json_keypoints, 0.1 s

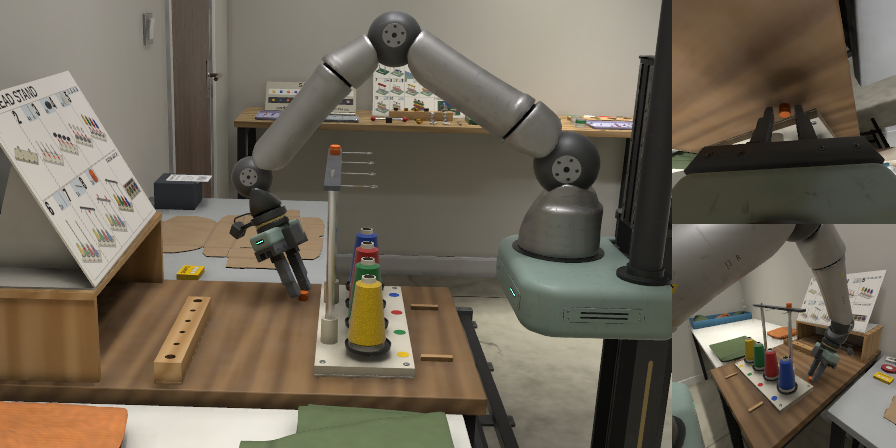R 516 14 823, -41 22 -88, -47 -88 0, 30. Camera 442 1478 1353, 1 -96 -27, -100 -1 2
{"arm": {"points": [565.6, -12.1, 928.7, 527.5, 36.4, 822.9, 504.2, -7.4, 822.8]}}

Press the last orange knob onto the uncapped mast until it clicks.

{"arm": {"points": [563.4, -11.0, 924.0, 525.4, 37.6, 818.1, 502.1, -6.2, 818.0]}}
